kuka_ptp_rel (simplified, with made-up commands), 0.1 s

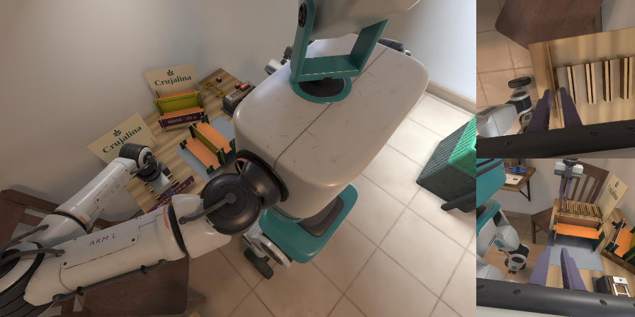R joints -8 61 -4 126 -73 67 -63, 315 -151 157, 2 82 -57, 100 -3 0, 22. L joints 97 67 -122 124 -102 68 -33, 344 297 60, -1 0 -100, 100 -3 -1, 20. Torso joints 367. Base. Camera -41 295 772, 37 -32 -87, -72 -70 -4

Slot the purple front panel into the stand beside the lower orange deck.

R: PTP_REL {A1 0.05, A2 0.00, A3 -0.04, A4 0.03, A5 -0.04, A6 -0.01, A7 0.06}
L: PTP_REL {A1 -0.21, A2 -0.11, A3 -0.08, A4 -0.23, A5 -0.14, A6 -0.25, A7 -0.05}
